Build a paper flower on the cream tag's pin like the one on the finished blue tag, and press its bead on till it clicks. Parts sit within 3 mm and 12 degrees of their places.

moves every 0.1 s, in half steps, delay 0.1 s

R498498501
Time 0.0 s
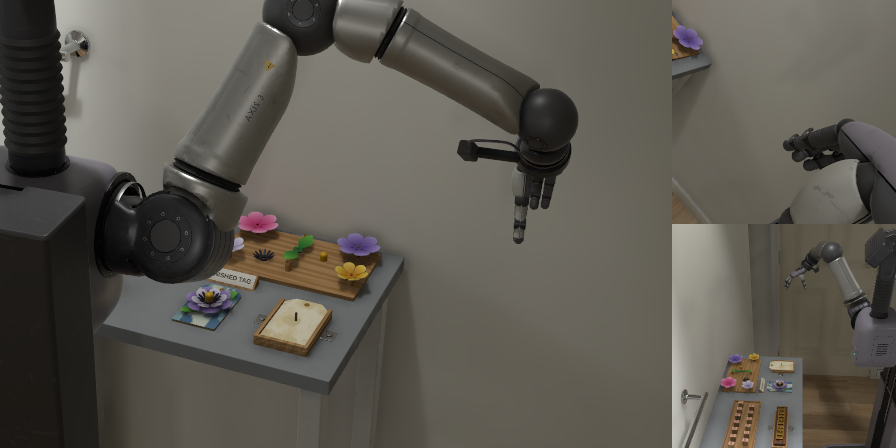C528 R570662566500600500524500597081t513490603i518589604m503590605r489590602e498595551

B500502504
B502506516
B503512532
B504518547
B505523559
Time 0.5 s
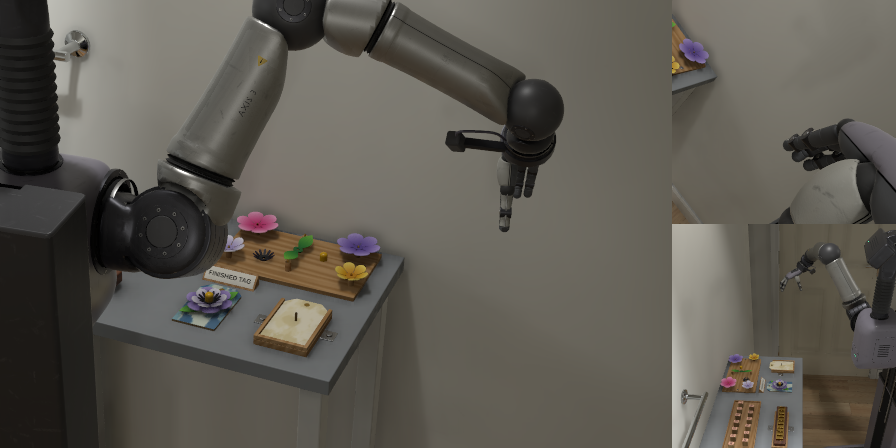C528 R562662580500600500515500599081t513490603i518589604m503590605r489590602e490595559

B505527567
B505528571
B505528571
B505526568
B505523560
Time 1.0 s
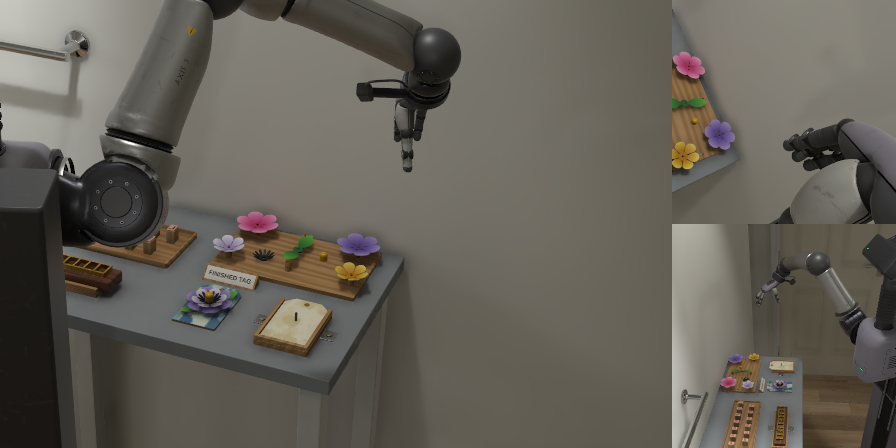C528 R527662618500600500490500599081t513490603i518589604m503590605r489590602e464595580

B504518549
B503513535
B501507519
hold
hold
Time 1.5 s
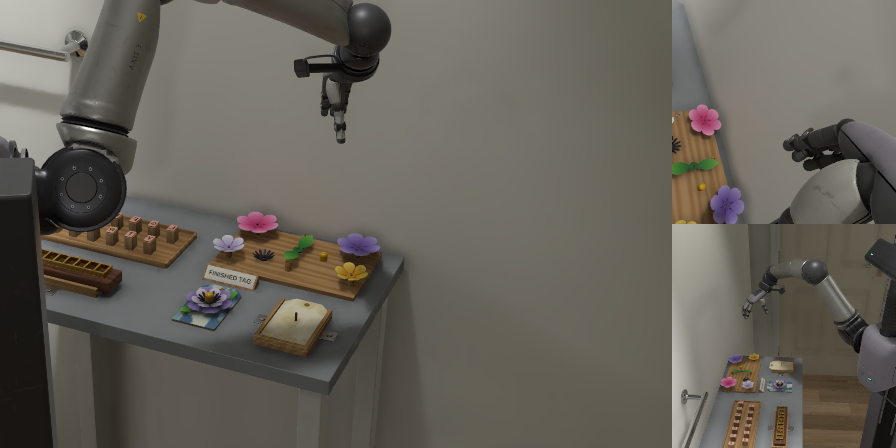C528 R509662632500600500479500598081t513490603i518589604m503590605r489590602e451595587

hold
hold
hold
hold
hold
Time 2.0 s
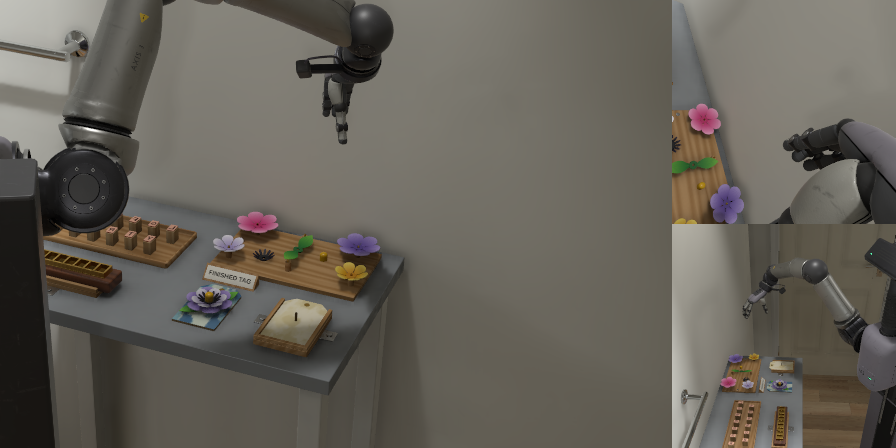C528 R510662631500600500479500598081t513490603i518589604m503590605r489590602e451595586

hold
Rm500499500
Ri498500500m500487500r500493501
Ri497500500m500460488r500468497
Ri496500500m501453471r501447476
Ri497500500m502463460r502453458
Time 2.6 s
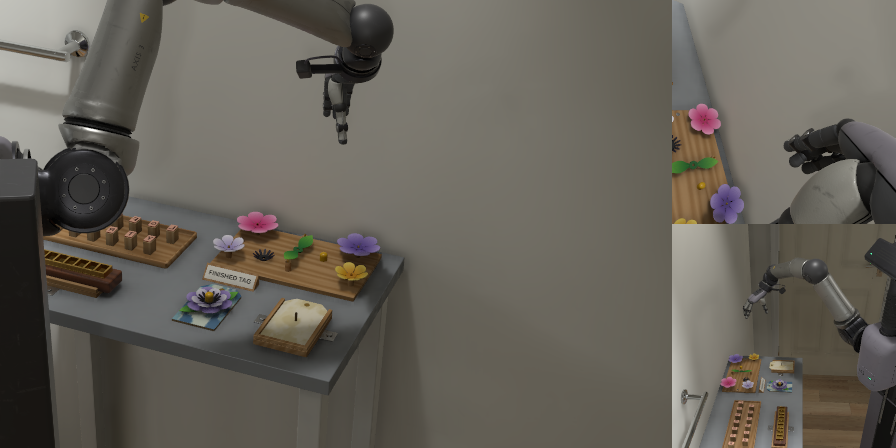C528 R510662631500600500479500598079t513490603i516589604m503574604r489580603e451595587

Ri498500500m502483468r502475460
Rr501494477
Rr501499492
Rr500500495
R494498508500498500500t500508501i499492501m500500499
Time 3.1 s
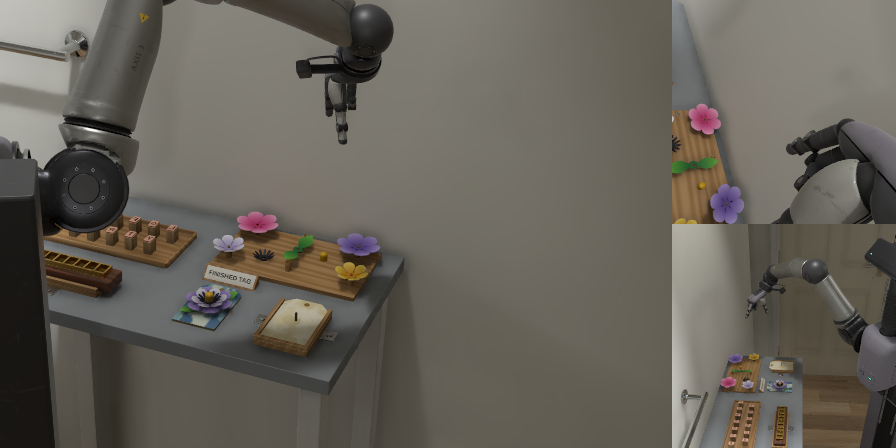C528 R510662631500600500479500598061t513489603i513589604m505537563r492533559e451595587

R487498522501494502500t500511498i499488496
R477498546501490504500t500512495i500489495
R467498567502486506500t500512488i500488486
R460510586502484506500t500510488i501490489
R455530593504484505500t501511491i501490492
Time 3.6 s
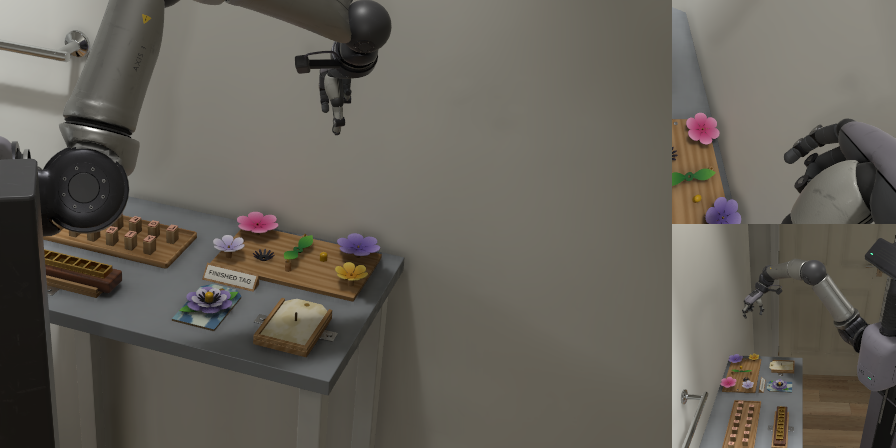C528 R506662639498600500473499596036t513506597i513571596m505537563r492534556e452597590

R459560584504484507500t501511496i501490498
R470590562504484507500t501510498i501495500
R483614536504484507500t500504500i500495501e546550531
R490628517502484508500t500501500e555554526
R495632505504484507500i500498500
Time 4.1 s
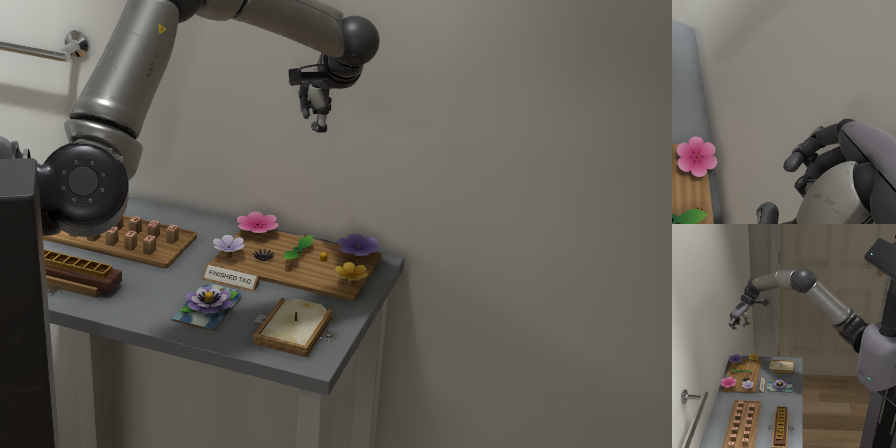C528 R500678653493600501462496592018t514518591i514561592m505537563r492534556e458607598

R497634503504482507500t500501500
R497634503504484505500t500500499i501498499
R497634503502484506500t500505499i501494498m500500498r500500498
R499626502502484506500t500502499i500498499m500500499r500500499
R498614501502484508500t500501500i499502500m500500501
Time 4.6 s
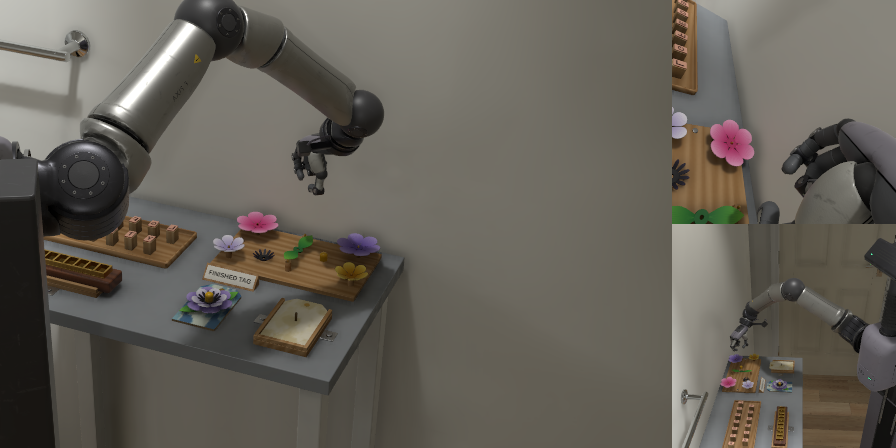C528 R499705655487599502451492587014t514520590i515556591m505537562r492534555e469623603

R500592500504484507500m500500501r500500501
R499570498504486505500
R499546498503490503500i500501501e527548499
R498524499
hold
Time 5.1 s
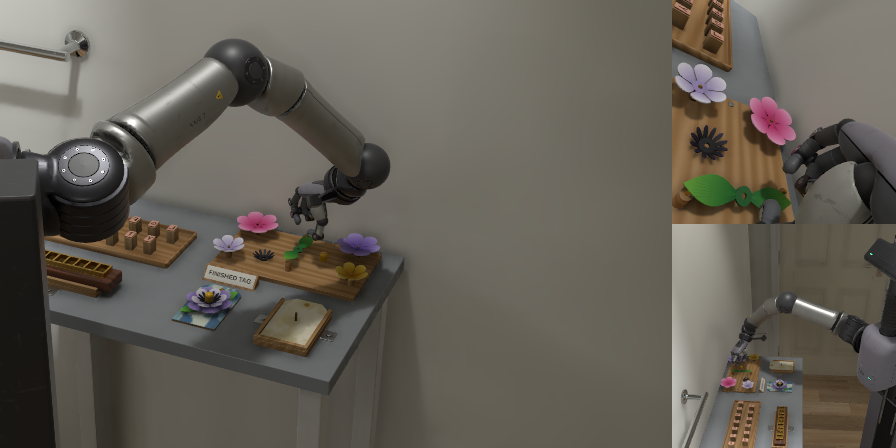C528 R499722655483599502443489582016t514520590i514559591m505537562r492534556e475635605

hold
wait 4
R498496499
R498496499500498500500
hold
hold
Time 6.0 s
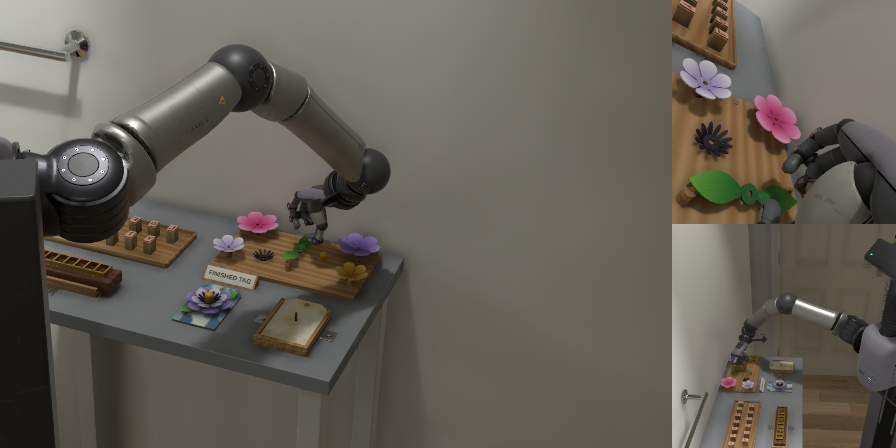C528 R499723655483598502443488581016t514520590i514559592m505537562r492534556e475636605

hold
R495508497499502502500
R491518496
R491526496497502503500
R491528498
R492526500499500502500
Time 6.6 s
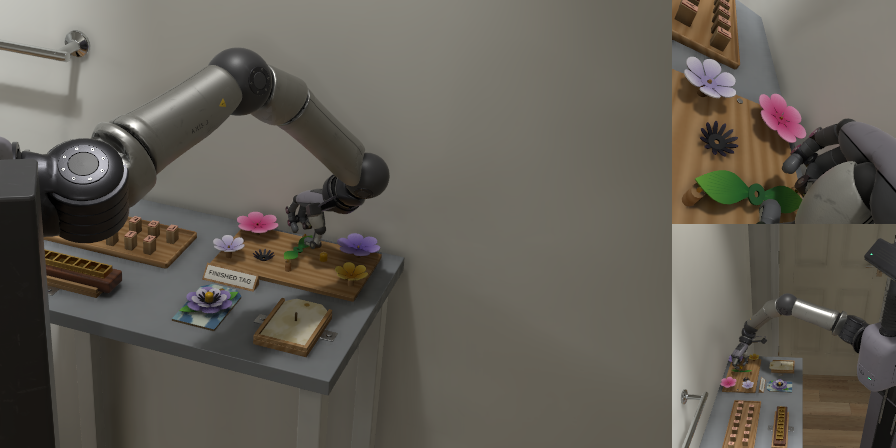C528 R498726654481598501443489582016t514520590i514559592m505537562r492534556e476638605

R494522500
hold
R497506497
hold
hold
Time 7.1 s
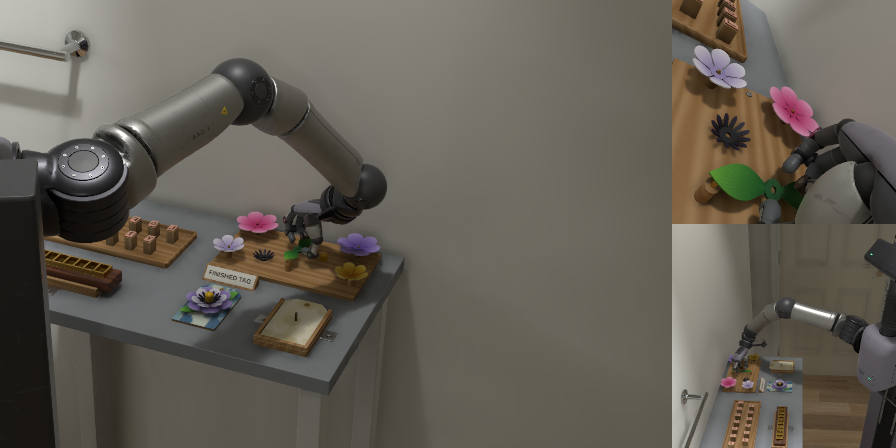C528 R497730655480598500443488582016t514520590i514559592m505537562r492534556e476641605

hold
hold
R498498501t501504501i501495500
hold
Ri500495500
Rt500503500i500495500
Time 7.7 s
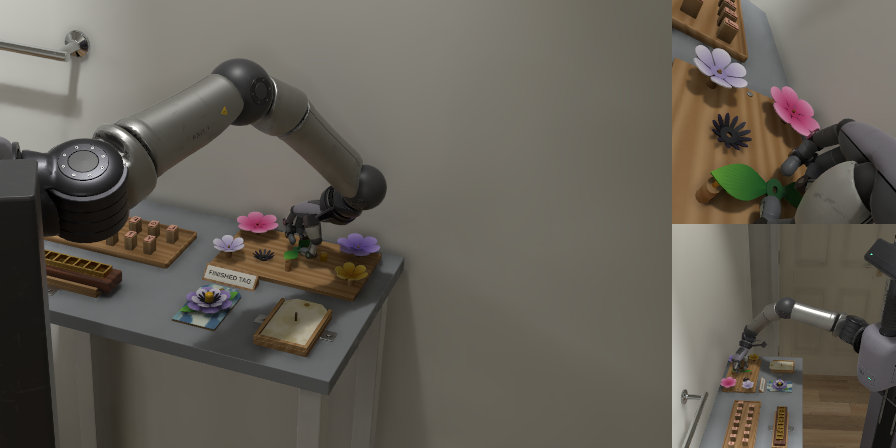C528 R497730655480598501444488582011t514523591i515555592m505537562r492534556e476641605

Ri500495500
Ri501495500
Rt500502500i501495500
Rt500503500i501495500
Rt500503500i500495500
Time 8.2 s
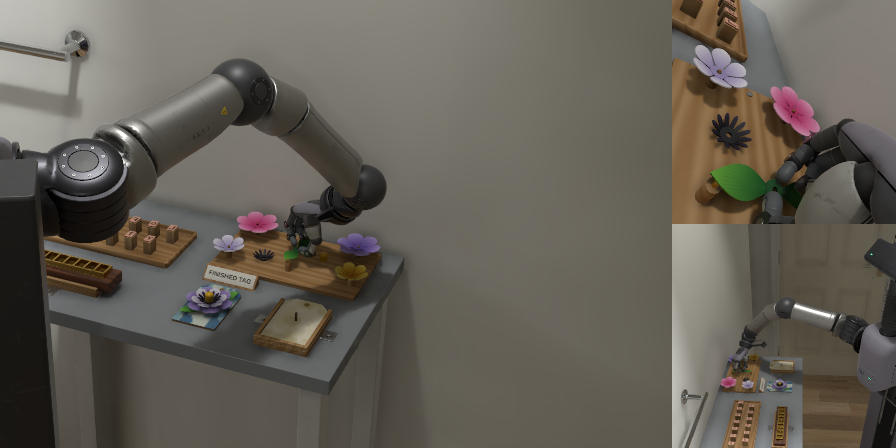C528 R497730655480598501444488582003t515526591i516548592m505537562r492534556e476641605

Rt500503499i500495499
Rt500504499i500496499
Rt500504500
Rt500504500
Rt500504500i500499500
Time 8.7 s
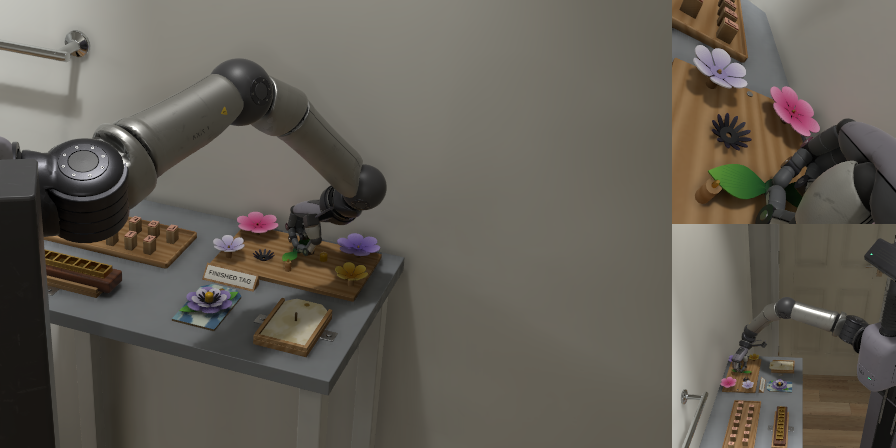C528 R497730655480598501444488582000t515532591i516543591m505537562r492534556e476641605

Rt500504500
R499500498t500505500
Rt500501499i500498499
Rt501502498i501496498m500500498r500500498
Rm500500497
Rr500500497
Rm500500497
Rt500503499r500500498
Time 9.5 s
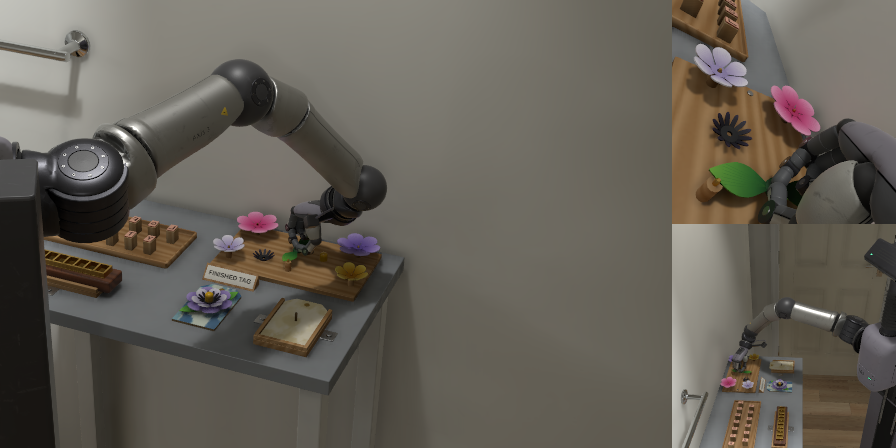C528 R497730655480598501444488582000t515533590i517542591m505537559r492534553e476641605

Ri500498499
R498496501t500499500i500502500m500500501
Rt500491500i499511500m500500503r500500502
Rt500487500i498516500m500499503r500500504
R498496499t500488501m500500503
hold
Rt499497500i499503500
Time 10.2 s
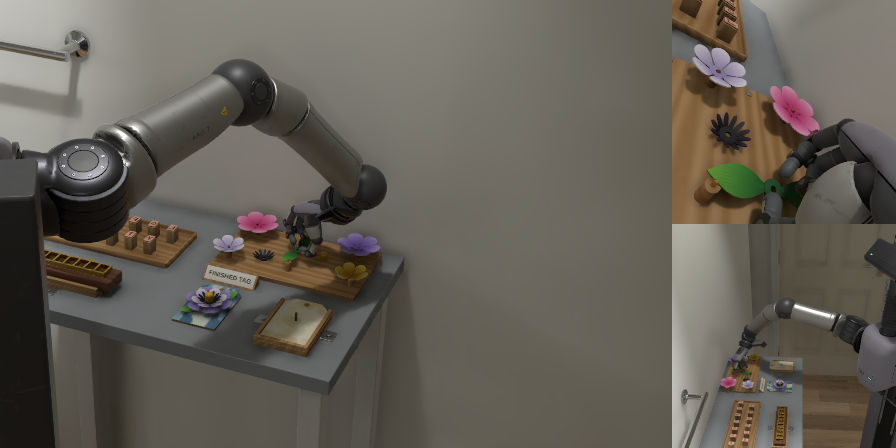C528 R497730655480598501444488582013t515521591i515557592m505536561r492534555e476641605

hold
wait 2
R498502499502502493500
R496506499503506487500
R496508501503508481500
R496508499502508479500
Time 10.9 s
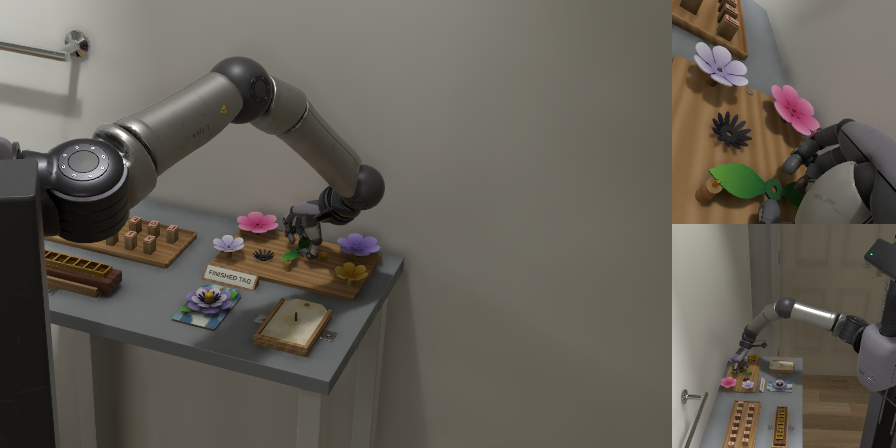C528 R497730655484599502445490583015t514520591i514559592m505537562r492534556e475639606

hold
R498502499502502491500
hold
hold
hold
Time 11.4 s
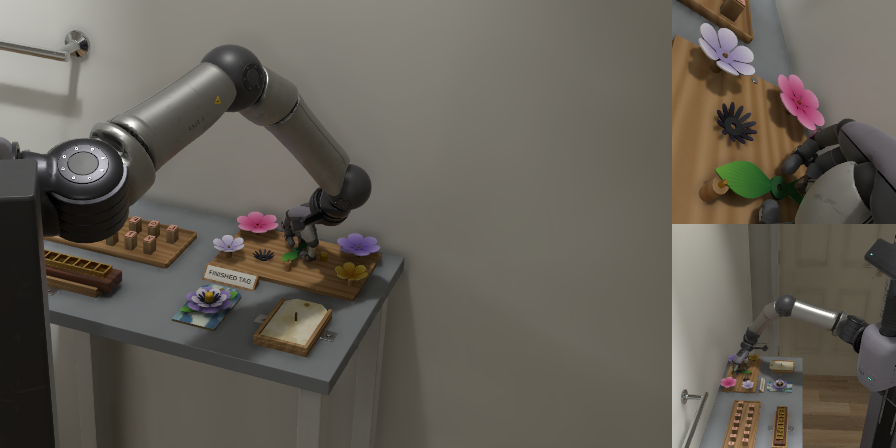C528 R497731655493600503446493584015t514520591i514559592m505537562r492534556e473637606

Rt501504500i501496500
Rt501505500i501495500
Ri501495500
Ri500495500
Ri500495500
Rt500502500i500495500
